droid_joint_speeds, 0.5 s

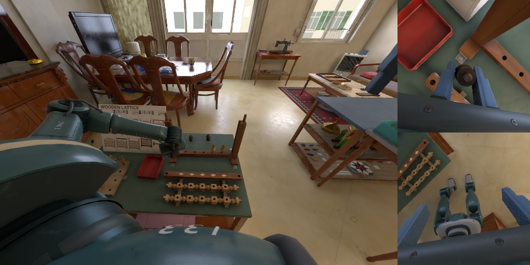R joints 152 27 -121 89 -38 97 -131, 393 -138 590, 0 0 -100, 0 -100 0, 110. L joints 72 67 -103 110 -132 76 -65, 418 398 132, 20 37 -91, 86 -51 -2, 25. Torso joints 483. Base. Head 31 41. Camera 102 44 660, 65 39 -65, 52 -86 0

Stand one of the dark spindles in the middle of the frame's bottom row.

[0.00, 0.00, 0.00, 0.00, 0.00, 0.00, 0.00, 0.00, 0.00, -0.58, 0.04, -0.39, 0.02, -0.09, -0.34, 0.86, 0.000, 0.000, 0.000, 0.000, 0.00, 0.00]
